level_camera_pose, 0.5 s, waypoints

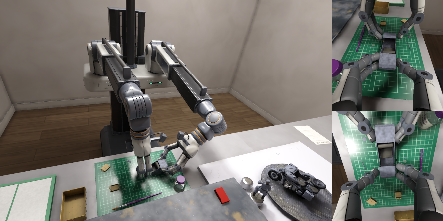R -30 505 428, 8 100 0, 34 -3 -94, 37, tips 0 -28 146, 12 26 147, -12 27 147. L 45 517 457, -72 61 -32, -39 2 92, 30, tips 0 24 145, 12 -23 146, -12 -24 146. Camera 545, 5 53 85, 99 -10 0
R493626357508600500534497406037t500500500i500500500m500500500 L511629364428561468461502592030t500500500i500500500m500500500

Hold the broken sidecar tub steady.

R493624357509600499534496406042t500498500i500502500m500502500 L511629364428561468461502592015t500494498i500505499m500505499
